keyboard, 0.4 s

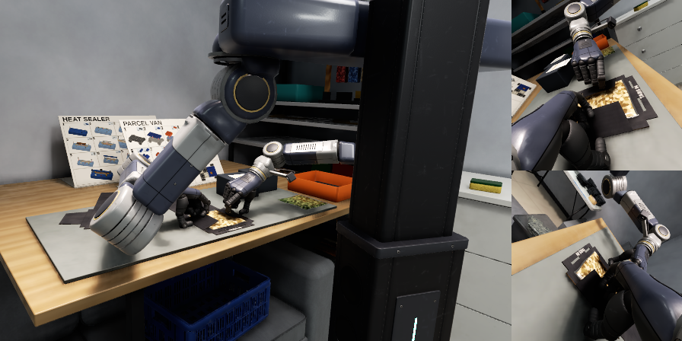R -50 350 1015, -31 95 -3, -58 -22 -79, 21, tips 16 21 107, 17 70 105, 6 43 74, -10 40 66, -21 39 59. L -150 352 943, 31 95 4, -57 22 -79, 22, tips 17 -21 106, 17 -71 106, 6 -44 74, -10 -40 66, -22 -39 59. Base. Camera 363, 1 20 98, 100 -4 0

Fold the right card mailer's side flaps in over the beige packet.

R> a7 r3 s6 z2 index 0 2 1 L> d6 r4 w6 index 1 -1 1
